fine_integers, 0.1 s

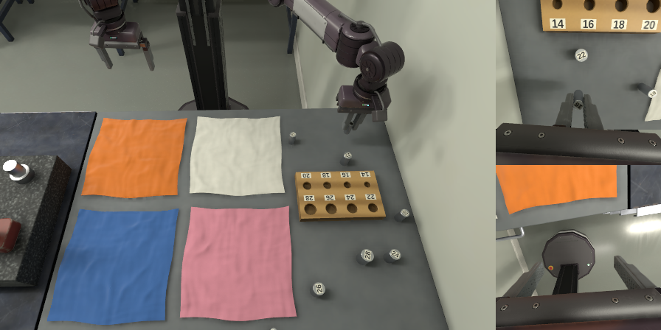R 338 -121 1023, 0 0 -100, 0 -100 0, 110. L 490 488 988, 0 0 -100, 0 -100 0, 15. Base. Camera 984 238 1626, -49 -2 -87, -5 100 1
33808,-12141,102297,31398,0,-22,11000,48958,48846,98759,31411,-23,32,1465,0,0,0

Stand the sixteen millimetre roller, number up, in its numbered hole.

33892,-12127,102273,31406,0,-17,11000,52448,48687,99016,31415,-19,44,728,1,1,0
